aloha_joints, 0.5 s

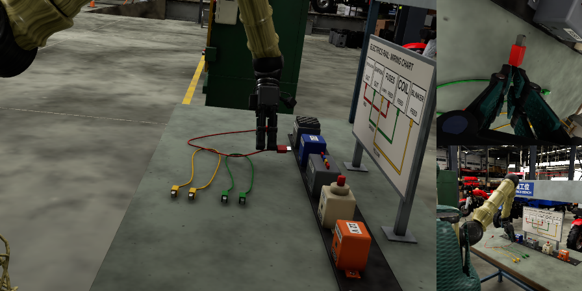R joints 151 42 -21 101 -56 -68 69, 479 -723 74, -50 -21 -84, -79 -29 54, 7. Torso joints 585. Camera -772 -1001 477, 90 30 -32, 34 -94 9
[2.637, 0.737, -0.375, 1.768, -0.984, -1.182, 1.213, 0.06, 0.585]

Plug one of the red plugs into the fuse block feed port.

[2.456, 0.704, -0.500, 1.735, -0.976, -1.373, 1.255, 0.00, 0.585]
